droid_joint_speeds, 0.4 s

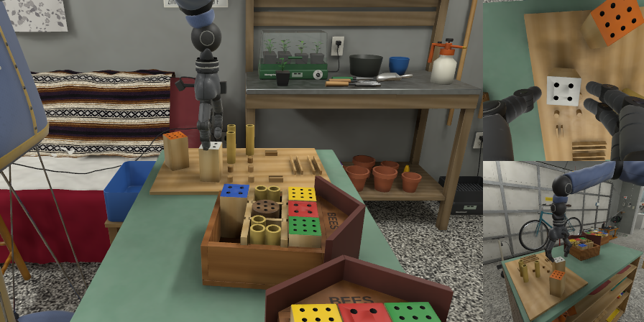R joints 113 13 -111 112 -68 15 105, 643 69 967, 0 0 -100, 13 99 0, 70, tips 0 -47 177, 15 45 178, -15 45 178. Torso joints 661. Base. Camera 719 -958 1319, 1 92 -38, 100 -1 0

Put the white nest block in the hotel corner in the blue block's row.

[-0.06, -0.01, -0.02, 0.00, 0.02, -0.06, 0.00, 0.53, 0.000, 0.000, 0.000, 0.000, 0.000, 0.000, 0.000, 0.000, 0.000, 0.001, 0.000, 0.000, 0.000]
